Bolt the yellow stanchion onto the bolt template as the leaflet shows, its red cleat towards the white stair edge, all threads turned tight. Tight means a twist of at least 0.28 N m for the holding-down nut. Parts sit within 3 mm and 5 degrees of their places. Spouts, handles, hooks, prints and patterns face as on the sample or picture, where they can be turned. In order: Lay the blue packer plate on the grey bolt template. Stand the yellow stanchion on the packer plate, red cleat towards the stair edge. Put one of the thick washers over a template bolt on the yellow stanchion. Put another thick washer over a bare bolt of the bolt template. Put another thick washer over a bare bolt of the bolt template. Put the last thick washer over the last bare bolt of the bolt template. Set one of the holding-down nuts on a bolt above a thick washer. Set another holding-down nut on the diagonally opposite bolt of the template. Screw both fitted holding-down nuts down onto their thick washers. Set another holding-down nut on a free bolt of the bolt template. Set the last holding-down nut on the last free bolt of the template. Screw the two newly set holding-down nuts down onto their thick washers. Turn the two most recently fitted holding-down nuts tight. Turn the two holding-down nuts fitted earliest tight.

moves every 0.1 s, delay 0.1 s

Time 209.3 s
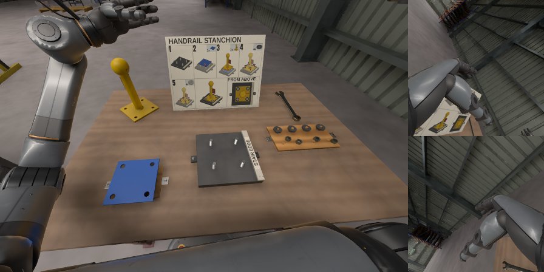C550 R606507344482495598598502518096t517487622i529606624m506607625r482607621e627570240 L463515368599491504505506400096t517513622i529394623m506393625r482393621e401582279

hold
R500499500 L500498500
R500495500e500495500 L500495500e500495500
R500490500e500490500 L500490500e500490500
R500486499e500486499 L500486499e500486499
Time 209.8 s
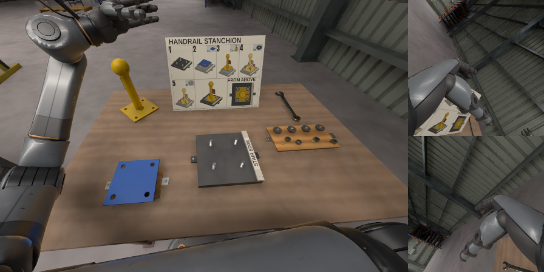C550 R606507344482495598598502518096t517487622i529606624m506607625r482607621e627570240 L463515368599491504505506400096t517513622i529394623m506393625r482393621e401581279

R500482499e500482500 L500482499e500482500
R500477500e500478501 L500478500e500479501
R500474500e501475503 L500474500e500475502
R500475500e501476502 L500475500e499476501
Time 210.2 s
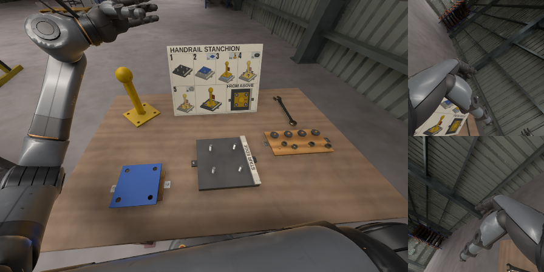C550 R606506344482495598598502518096t517487622i529606624m506607625r482607621e627569240 L463513368599491504505506400096t517513622i529394623m506393625r482393621e401581279

R500478500e500479501 L499478500e500479500
R500480500e500480500 L499479500e500480500
R500481500e500481499 L500481500e500481500
R500482500e500482499 L500482500e500482499
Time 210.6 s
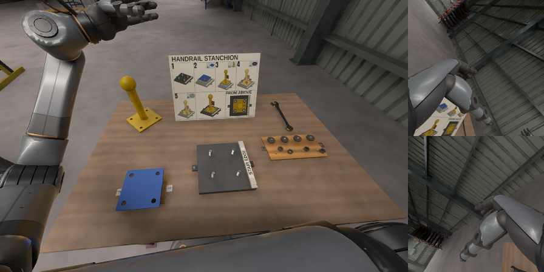C550 R606505344482495598598502518096t517487622i529606624m506607625r482607621e627569240 L463513369599491504505506400096t517513622i529394624m506393625r482393621e401580279

R500480499e500480500 L500480500e500480500
R500480499e500480500 L500480500e500480500
R500481500e500481500 L500481499e500481500
R500481500e500481500 L500481500e500481499
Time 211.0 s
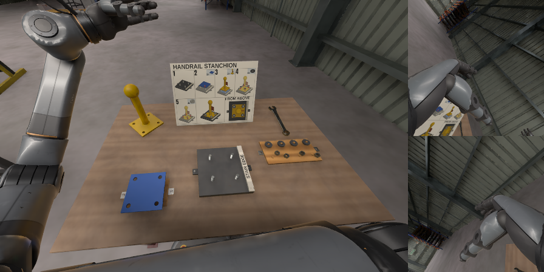C550 R606505344482495598598502518096t517487622i529606624m506607625r482607621e627569240 L463513368599491504505506400096t517513622i529394624m506393625r482393621e401580279

R500479500e500480500 L500479500e500479500
R500479500e500479500 L500480500e500480500
R500481500e500481500 L500481499e500481500
R499482500e500482500 L500482500e500482500
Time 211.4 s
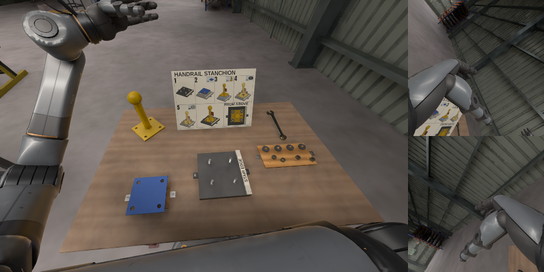C550 R606505344482495598598502518096t517487622i529606624m506607625r482607621e627569240 L463513368599491504505506400096t517513622i529394623m506393625r482393621e401581279

R499482500e500482500 L500481500e500481500
R500481500e500481500 L500481500e500481500
R500480499e500480500 L500480500e500480500
R500480499e500480500 L500480500e500480500
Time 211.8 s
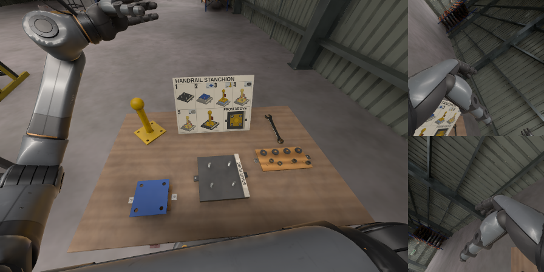C550 R606505344483495598598502518096t517487622i529606624m506607625r482607621e627569240 L463513369599491504505506400096t517513622i529394623m506393625r482393621e401580279

R500481500e500481500 L500480499e500481500
R500482500e500482500 L500482500e500482499
R500481500e500481500 L500481500e500481500
R500480500e500481500 L500481500e500481500
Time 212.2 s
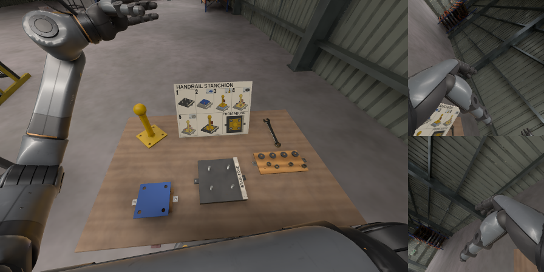C550 R606505344482495598598502518096t517487622i529606624m506607625r482607621e627569240 L463513369599491504505506400096t517513622i529394624m506393625r482393621e401580279

R500480500e500480500 L500480500e500481500
R500482500e500482499 L500483500e500482499
R500486500e499485497 L500486500e501485498
R500492500e499490497 L500491499e501490498
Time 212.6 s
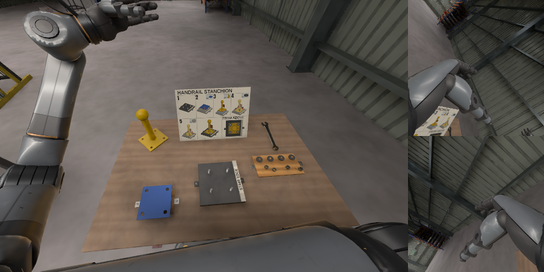C550 R606506344482495598598502518096t517487622i529606624m506607625r482607621e627569240 L463514369599491504505506400096t517513622i529394624m506393625r482393621e401581279

hold
R500499500
hold
hold
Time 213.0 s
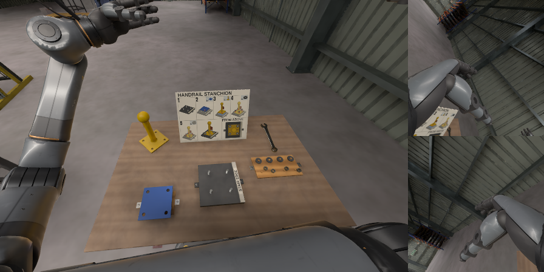C550 R606507344482495598598502518096t517487622i529606624m506607625r482607621e627570240 L463515368599491504505506400096t517513622i529394623m506393625r482393621e401582279

hold
hold
B500500504
B500500511
B500500522
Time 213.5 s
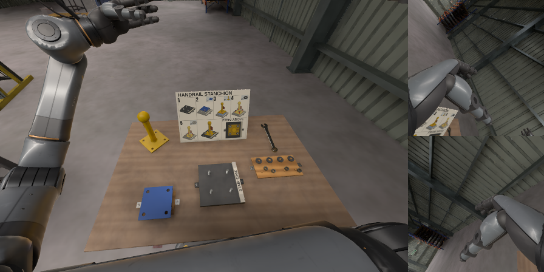C550 R606507344482495598598502518096t517487622i529606623m506607625r482607621e627570240 L463515368599491504505506400096t517513622i529394624m506393625r482393621e401582279

L498500500 B501500531
R497499500 L497500500 B501500540
B501500547
R498500501 L498500500 B501500554
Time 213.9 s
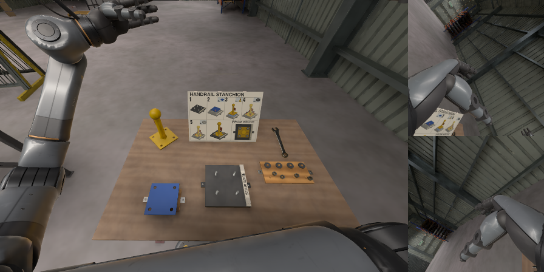C550 R606507344482495598598502518096t517487622i529606623m506607625r482607621e627570240 L463515368599491504505506400096t517513622i529394623m506393625r482393621e401582278

B501500560
B501500566
L499499499 B501500572
R499499500 B501500576
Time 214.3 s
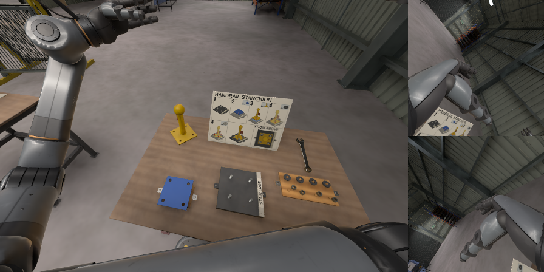C550 R606507344482495598598502518096t517487622i529606623m506607625r482607621e627570240 L463515368599491504505506400096t517513622i529394623m506393625r482393621e401582278

R498499500 B501500580
L499500500 B501500582
B501500583
B501500584
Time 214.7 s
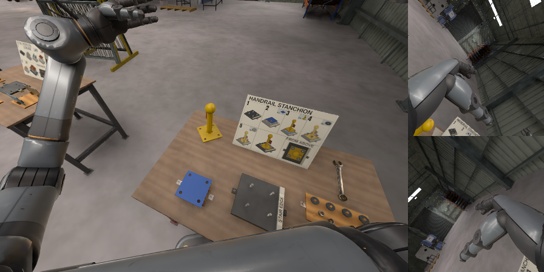C550 R606507344482495598598502518096t517487622i529606623m506607625r482607621e627569240 L463515368599491504505506400096t517513622i529394623m506393625r482393621e401582278

B502500583
B502500582
B501500579
B501500576
